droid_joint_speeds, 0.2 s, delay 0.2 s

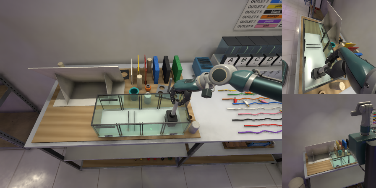R joints 82 65 -100 104 108 -42 -26, 490 -166 191, -14 11 -98, 57 82 2, 11, tips 16 32 124, 24 56 125, 6 59 125, -10 43 56, -22 42 51. Torso joints 774. Base. Head 0 52. Camera 129 -5 708, 62 0 -79, 0 -100 0

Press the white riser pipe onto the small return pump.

[-0.04, 0.03, 0.01, 0.02, -0.01, 0.09, -0.05, 1.00, 0.000, 0.000, 0.000, 0.000, 0.000, 0.000, 0.000, 0.000, 0.000, 0.000, 0.000, 0.000, 0.000, 0.000, 0.000, 0.000, 0.000, 0.000, 0.00, 0.00, 0.00]
